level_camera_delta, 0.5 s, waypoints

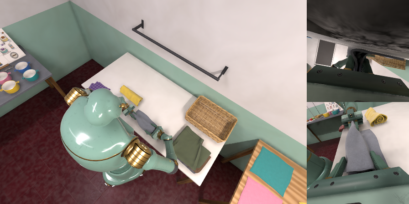R 37 1265 484, -71 37 59, 64 0 77, 73. L -85 1265 582, 71 38 -60, 64 1 77, 18. Base. Camera 1288, 5 86 51, 100 -6 0

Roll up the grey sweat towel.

R502500502501500501483 L500500500500500500493 B500500500
